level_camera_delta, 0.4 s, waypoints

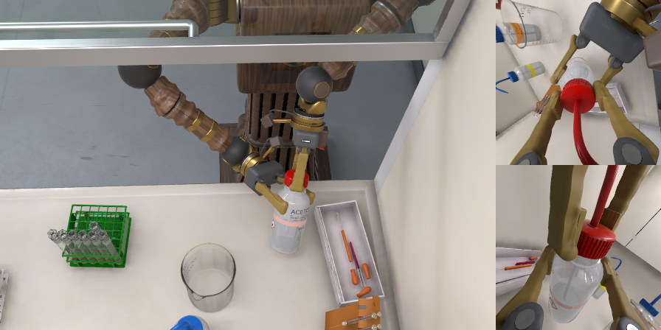R 125 1079 527, 63 -23 -74, -75 -45 -49, 70. L 128 1039 563, -11 81 -57, 6 58 81, 49. Camera 1227, 2 87 50, 100 -2 0

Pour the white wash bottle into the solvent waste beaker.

R499499497500500501491 L500491503500500500490
